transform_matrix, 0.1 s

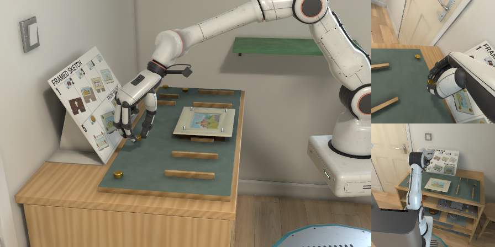R 773 53 86, 1 0 -100, 88 47 1, 15, tips 22 49 176, 34 85 177, 9 85 177, -14 60 80, -31 59 73. Base. Camera 709 1332 664, -6 -92 -39, -100 7 -1
matrix: -0.466 0.885 0.014 0.773 0.885 0.466 -0.004 0.053 -0.010 0.010 -1.000 0.086; gripper: 0.015; thumb: 0.022 0.049 0.176; index: 0.034 0.085 0.177; middle: 0.009 0.085 0.177; ring: -0.014 0.060 0.080; little: -0.031 0.059 0.073
base: 0.000 0.000 0.000

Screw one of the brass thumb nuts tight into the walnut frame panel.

matrix: -0.486 0.874 0.012 0.739 0.874 0.486 -0.005 0.028 -0.010 0.008 -1.000 0.101; gripper: 0.000; thumb: 0.023 0.062 0.172; index: 0.033 0.078 0.175; middle: 0.009 0.080 0.175; ring: -0.015 0.061 0.080; little: -0.030 0.059 0.073
